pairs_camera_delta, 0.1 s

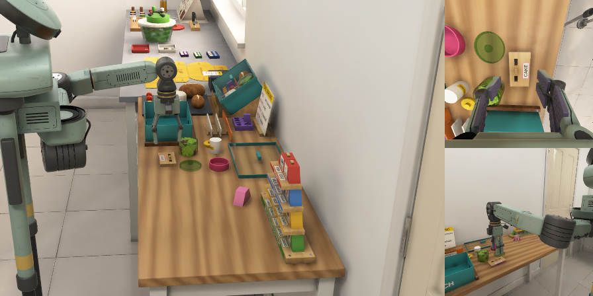R -190 -37 2162, -2 92 39, -99 5 -15, 68. Base. Camera 926, 3 -92 -40

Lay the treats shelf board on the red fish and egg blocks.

position x=-1 y=+5 z=+4 rotation rx=+0.4 ry=+0.0 rz=+0.3 | base forward=+0 left=+0 turn_left=+0.0
